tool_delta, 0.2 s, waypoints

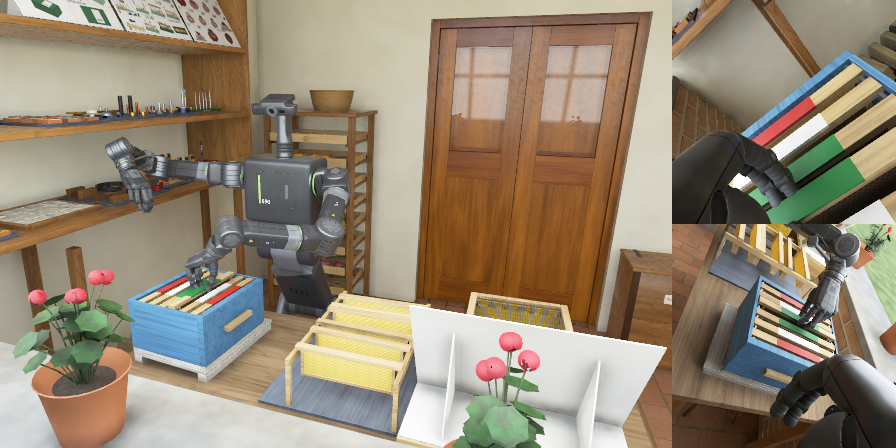R -665 414 1626, 0 100 0, 74 0 -67, 28, tips 15 25 124, 23 67 126, 7 68 125, -10 40 66, -21 39 59. L -388 579 1329, -5 100 1, 92 5 -39, 16, tips 14 -31 124, 23 -62 125, 5 -62 125, -10 -43 56, -22 -42 51. Base. Camera 785, 0 27 96, 100 -1 0

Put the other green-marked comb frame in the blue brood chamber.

R500500500500500500499t500500500i500500500m500500500r500500500l499500499 L500501501500500500486t501493498i499504499m500504498r500501500l500500500 B500500500
